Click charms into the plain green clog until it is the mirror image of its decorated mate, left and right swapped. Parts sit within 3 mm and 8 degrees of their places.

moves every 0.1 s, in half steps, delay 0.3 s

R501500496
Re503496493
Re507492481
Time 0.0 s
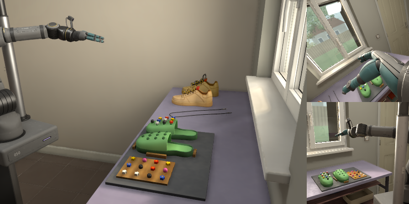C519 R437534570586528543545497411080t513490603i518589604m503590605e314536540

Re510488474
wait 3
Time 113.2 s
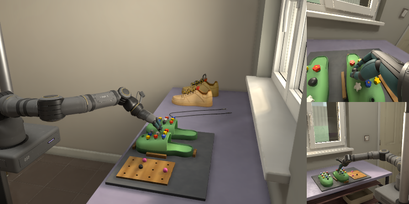C519 R507628522547581535559500420005t513526605i513552606m506536557e410584472

hold
hold
R498500499501500498500t500503499i501497499
Rt500501500i500499500
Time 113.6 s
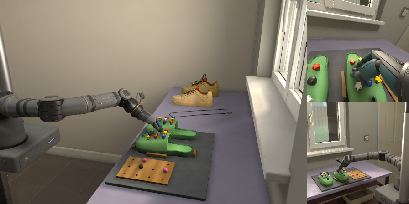C519 R507629522547581535559500420005t513526605i513552606m506536557e410585472

R499498497501500496500t500499500i500501500
Rt500498500i499502500
Rt500497500i500502500
R498496499t500497500i500503500
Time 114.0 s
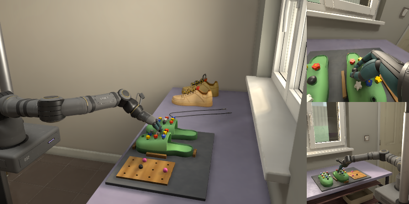C519 R507629522547581535559500420006t513525605i513553606m506536557e410585472

R497484501t500493500i500507500m500500502
R494472504t500492499i500509499e500494500
R485470518e498492499
R473480530m499500503e502492505
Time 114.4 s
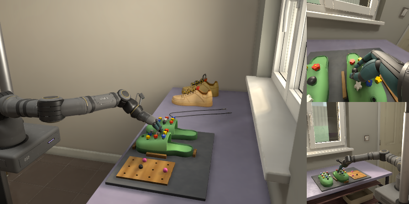C519 R507629522548580535559500420011t513522605i513555606m506536557e410585472

R476496529t500499500m499500503e502498505
R484510519
R493522506
R497530503m500500501
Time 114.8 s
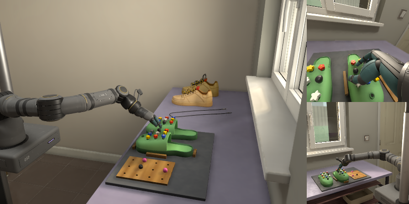C519 R504625525548580535559500420022t513515604i513563605m505536560e410584472

R497534501
R499542502501500503500i499499501
R502540501
Ri496499501
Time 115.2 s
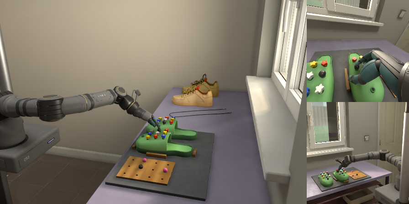C519 R503627527549580535559498419022t513515605i514564605m505536562e410584472

R506538502i495498501
hold
Ri494498501
R505532504
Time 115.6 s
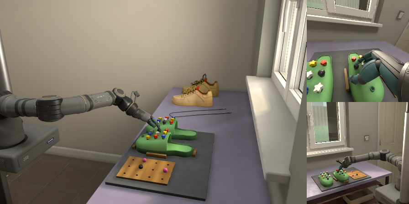C519 R502628526551579534559496419022t513515605i517564605m505536562e410585472

R505504504i493499500
R504476501
R501466492e495486491
R491466475i496498499
R479476444i500500499
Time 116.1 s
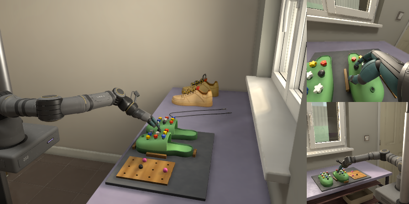C519 R502627526551579534559496419022t513515605i515563606m505536562e410585472

R470492417501500503500i501500500
R462504395e449496418
R457512384499500504500i501500500e437500413
R458520378e430506415
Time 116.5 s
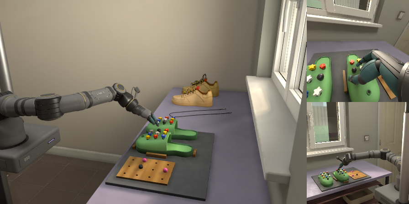C519 R501623523548580535559499419021t513515605i511563606m505536562e408582469

R458526378e426506421
R457534380499500502500e424508430
R456538382499500502500e420514434
R458546387
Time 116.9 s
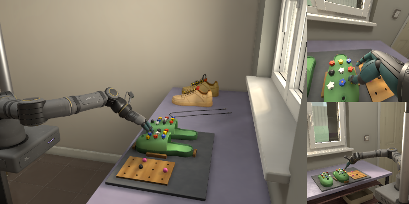C519 R495624505547581535559500419021t513515605i513563605m505536562e399582455

R461556392499500502500
R469562415499498504500
R477558439
R487546467
